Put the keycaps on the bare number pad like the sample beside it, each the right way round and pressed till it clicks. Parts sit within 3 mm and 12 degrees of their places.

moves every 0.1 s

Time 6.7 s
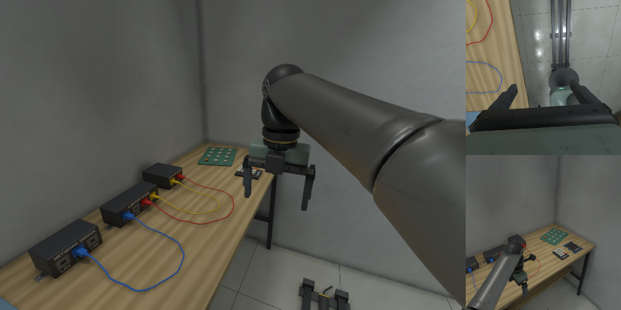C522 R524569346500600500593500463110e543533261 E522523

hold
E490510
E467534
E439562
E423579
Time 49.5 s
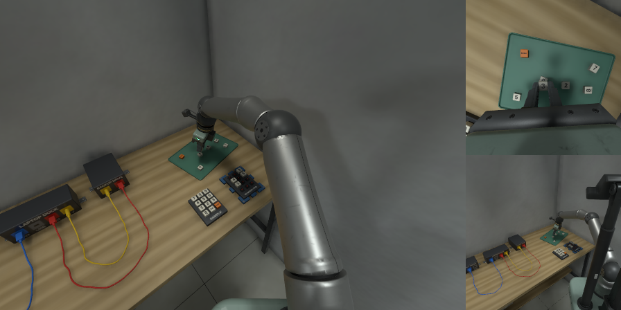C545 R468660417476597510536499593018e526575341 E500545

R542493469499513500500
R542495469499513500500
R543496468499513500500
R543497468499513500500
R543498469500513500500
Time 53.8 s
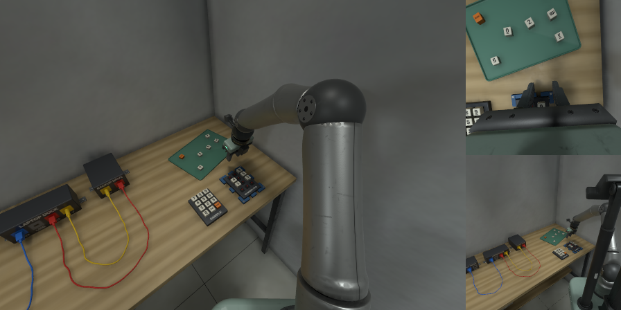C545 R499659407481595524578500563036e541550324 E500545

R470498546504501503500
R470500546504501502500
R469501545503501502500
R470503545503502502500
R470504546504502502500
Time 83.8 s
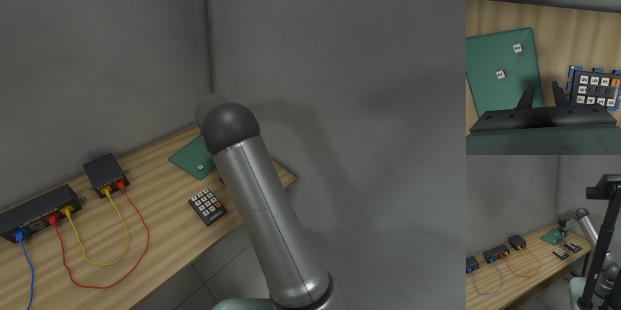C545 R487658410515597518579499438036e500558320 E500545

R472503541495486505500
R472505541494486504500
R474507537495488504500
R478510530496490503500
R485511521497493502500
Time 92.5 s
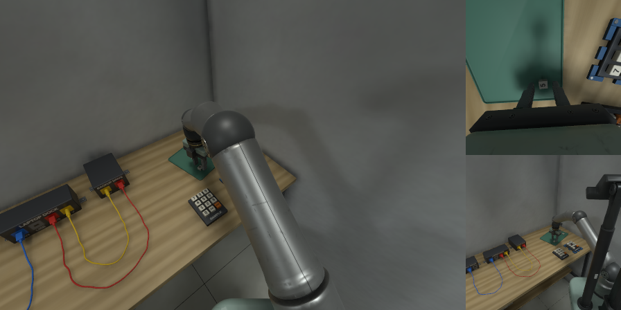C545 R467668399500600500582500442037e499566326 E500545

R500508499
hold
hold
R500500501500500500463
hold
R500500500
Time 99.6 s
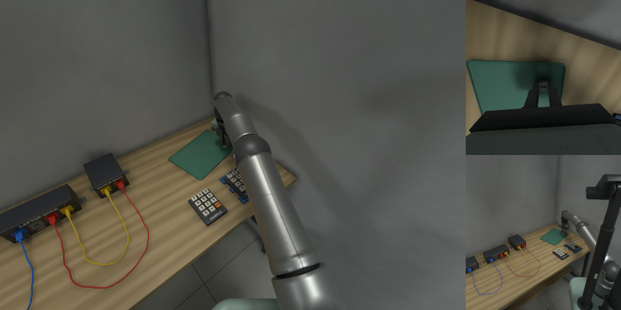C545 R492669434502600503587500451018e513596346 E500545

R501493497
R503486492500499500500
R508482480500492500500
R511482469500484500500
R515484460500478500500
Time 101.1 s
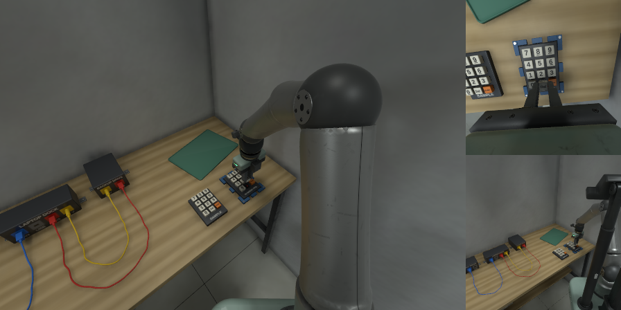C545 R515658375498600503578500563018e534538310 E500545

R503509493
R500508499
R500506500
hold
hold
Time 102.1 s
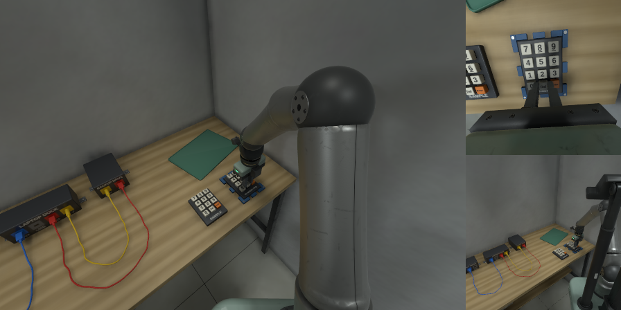C545 R515664374498600503577500564018e534540312 E500545

hold
hold
hold
R500500501500500500510
R500500501500500500509
R500500500
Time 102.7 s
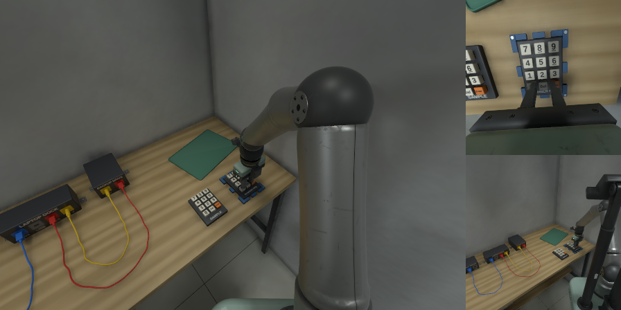C545 R515664374498600503577500564027e534540313 E500545

hold
R500498500
R500496500
R500496500
R500498500
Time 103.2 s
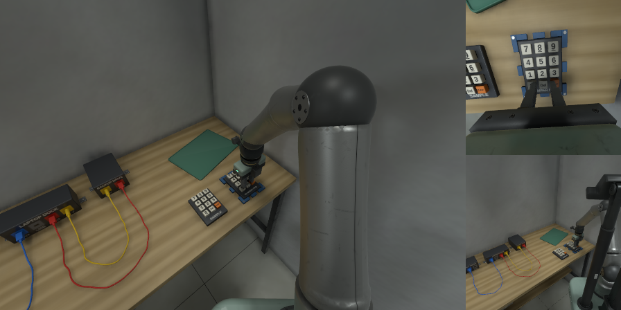C545 R515663374498600503577500564027e534540312 E500545

hold
hold
R500500500500500500473
hold
hold
hold
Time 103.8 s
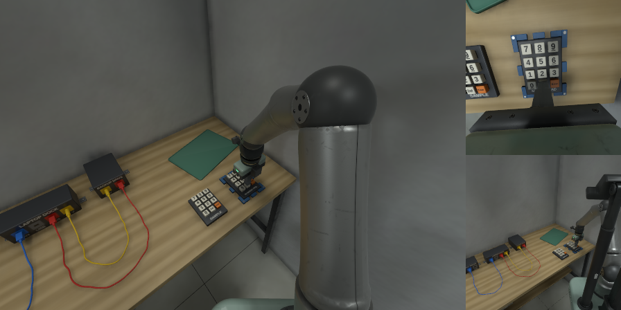C545 R515663374498600503577500564000e534540312 E500545

R500502500499500499500
R500504500498500498500
R500508500498500498500
R501512500
R501514499
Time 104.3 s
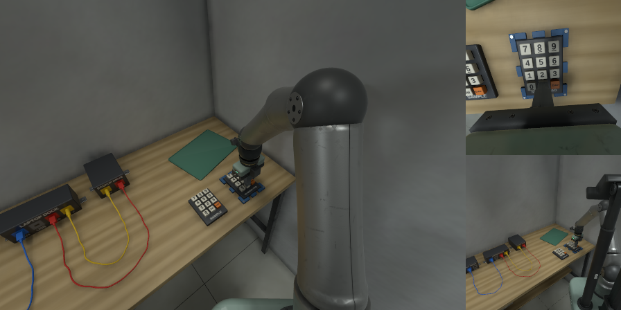C544 R515665375500600501577499564000e533541314 E500545

R501514499499500500500
R501508499
R501498499
R496493504
R488491514
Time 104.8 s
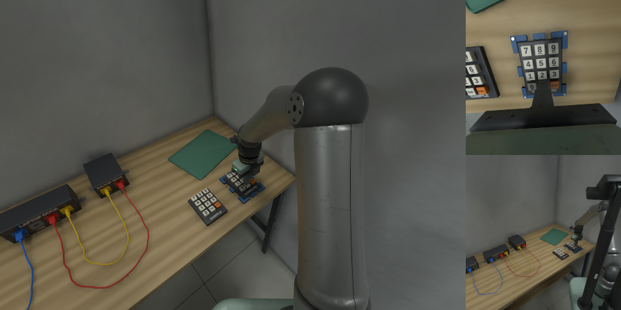C545 R513663376500600500577500564000e533541313 E500545

R483496521
R482501522
R487504517
R494506508
R499509502
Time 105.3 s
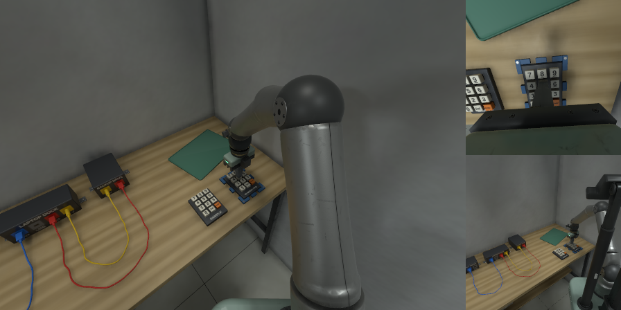C545 R507664384500600500577500564000e529546319 E500545

R500513500
R500514499
hold
R500508500
R500498500
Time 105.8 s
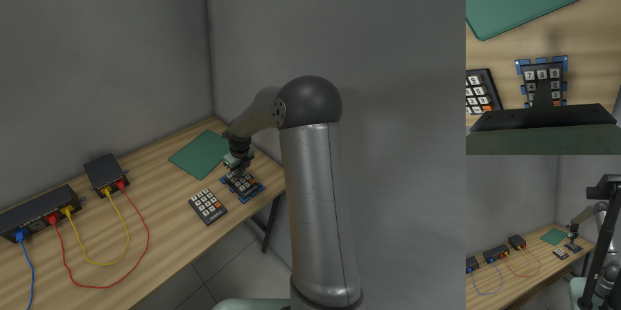C545 R507665384500600500577500564000e529546320 E500545

R500494500
R501494499
R501497500
R500499500
hold
hold
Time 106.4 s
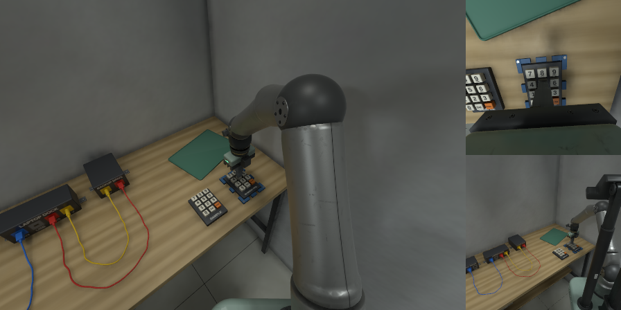C545 R507663384500600500577500564000e530545318 E500545

R500494499500500500540
R501487498500500500540
R502478493500500500540
R503471489500500500540
R503466485500500500540
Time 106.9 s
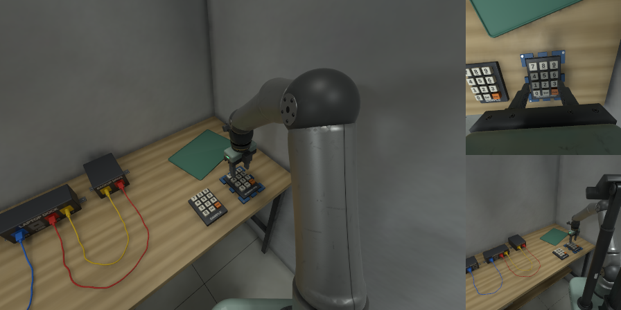C545 R508653381500600500577500564072e531540312 E500545

R504468482500500500538
R504475484
R503483489
R501492495
hold
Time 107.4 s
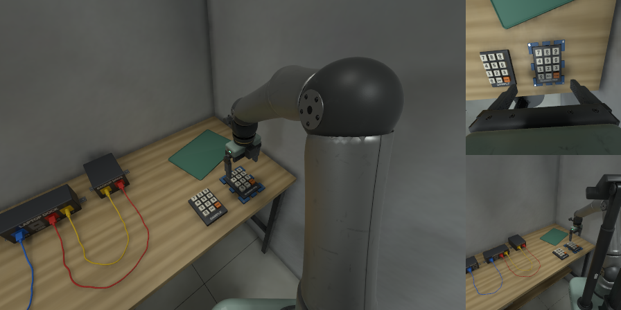C545 R509641374500600501577500564110e533533301 E500545

hold
hold
hold
hold
hold
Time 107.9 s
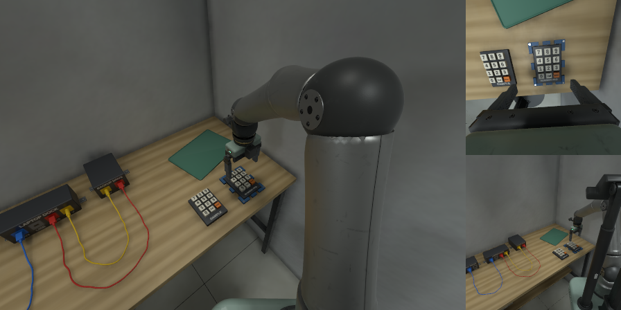C545 R509642374500600500577500564110e533533301 E500545

hold
hold
hold
hold
hold
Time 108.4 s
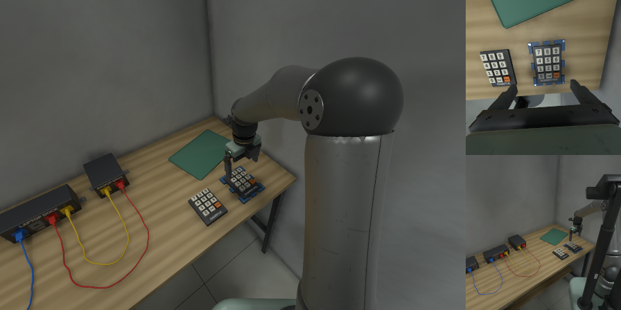C545 R509642374500600500577500564110e533533301 E500545

done
